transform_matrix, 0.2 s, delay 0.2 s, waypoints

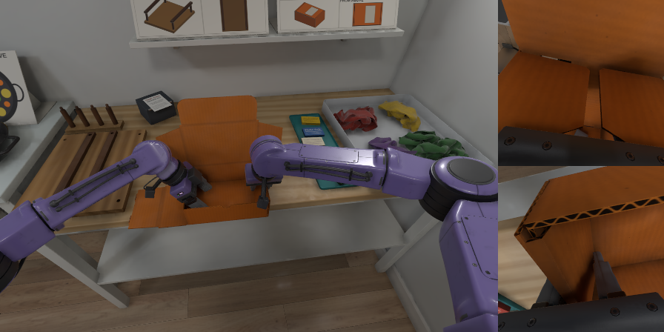R 581 -99 851, 38 0 -92, 1 100 1, 35. L 557 65 840, 0 -49 -87, 100 0 0, 76. Base. Head -7 46. Camera 125 -10 1404, 70 -9 -71, -12 -99 0
right matrix: -0.925 0.007 0.380 0.581 0.010 1.000 0.004 -0.099 -0.380 0.007 -0.925 0.851; gripper: 0.035
left matrix: -0.003 1.000 0.004 0.557 0.871 0.005 -0.492 0.065 -0.492 0.002 -0.871 0.840; gripper: 0.076
base: 0.000 0.000 0.000
head: -0.122 0.798

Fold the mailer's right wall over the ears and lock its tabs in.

right matrix: -0.926 0.008 0.378 0.583 0.007 1.000 -0.002 -0.104 -0.378 0.001 -0.926 0.847; gripper: 0.018
left matrix: 0.008 1.000 -0.003 0.557 0.869 -0.008 -0.495 0.065 -0.495 0.002 -0.869 0.822
base: -0.001 0.000 -0.001
head: -0.124 0.798
